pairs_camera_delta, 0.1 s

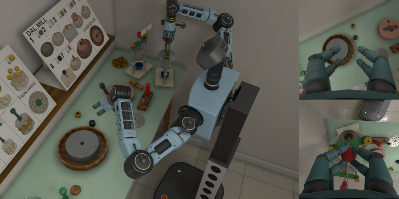R 112 -356 1785, -5 68 73, -30 69 -66, 7, tips 21 -11 128, 19 13 129, -19 9 128, -19 -11 129. L -223 40 1428, -48 30 82, 71 -42 57, 39, tips 18 27 131, 19 -28 131, -19 -27 131, -19 27 131. Base. Camera 1386, 4 -68 -73

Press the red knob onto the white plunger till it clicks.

R: position x=+0 y=+9 z=+9 rotation rx=-0.1 ry=-0.2 rz=+0.1 grip=-7 thumb thumb_x=-2 thumb_y=+25 thumb_z=-16 index index_x=+0 index_y=-41 index_z=-33 middle middle_x=+0 middle_y=-38 middle_z=-31 ring ring_x=+0 ring_y=+39 ring_z=-32 | L: position x=+0 y=+0 z=+0 grip=+1 thumb thumb_x=+0 thumb_y=+0 thumb_z=+0 index index_x=+0 index_y=+0 index_z=+0 middle middle_x=+0 middle_y=+0 middle_z=+0 ring ring_x=+0 ring_y=+0 ring_z=+0 | base forward=+0 left=+0 turn_left=+0.0
